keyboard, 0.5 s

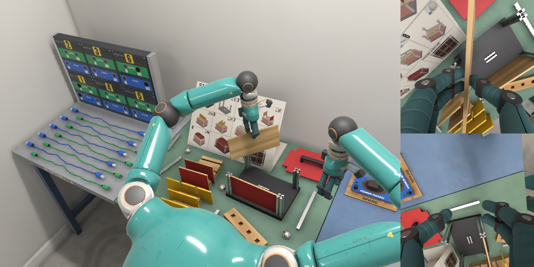R 301 876 712, 0 100 0, -73 0 -69, 45, tips 0 -32 145, 12 30 147, -12 30 147. L 92 884 1001, 6 100 1, 23 -1 -97, 0, tips 0 9 145, 12 -8 146, -12 -8 146. Base. Camera 1124, -8 65 76, 99 12 0

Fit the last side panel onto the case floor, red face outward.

L> d46 f6 s23 i4 e37 l1
